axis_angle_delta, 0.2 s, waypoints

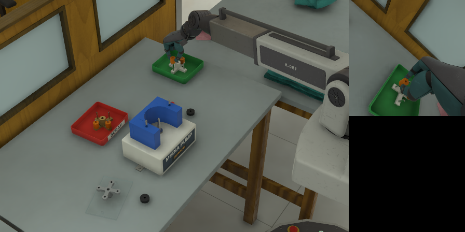R 793 -205 75, 0 0 -100, 100 0 0, 0, tips 15 35 121, 16 64 122, 7 32 70, -8 28 64, -17 31 56. Base. Camera -203 1195 1337, 43 -60 -67, -82 -57 -2

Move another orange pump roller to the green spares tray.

position: 0.0 0.0 -0.7; gripper: 0.1; thumb: 0.1 1.1 -0.4; index: 0.2 -1.2 -0.3; middle: 0.0 0.0 0.0; ring: 0.0 0.0 -0.1; little: 0.1 0.0 0.1
base: 0.0 0.0 0.0
